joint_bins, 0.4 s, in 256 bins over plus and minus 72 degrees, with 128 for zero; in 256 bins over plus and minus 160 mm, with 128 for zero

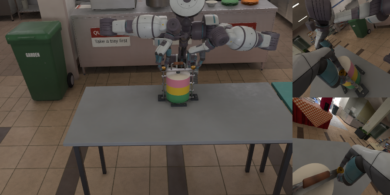R joints 151 46 -93 124 78 -112 116, 652 -175 233, 3 -1 -100, 71 -71 3, 12, tips 20 36 153, 24 81 154, 9 56 79. L joints 132 41 -77 102 127 -72 -43, 653 10 233, -3 -12 -99, 25 96 -12, 11, tips 22 -36 153, 23 -80 155, 9 -56 78. Torso joints 281. Camera 2251 -185 1001, -85 -6 -53, -4 100 -4

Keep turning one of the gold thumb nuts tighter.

133 123 121 124 136 124 144 0 129 128 128 128 128 128 128 128 128 126 122 130 120 135 114 110 0 128 129 128 128 126 129 128 128 128 128
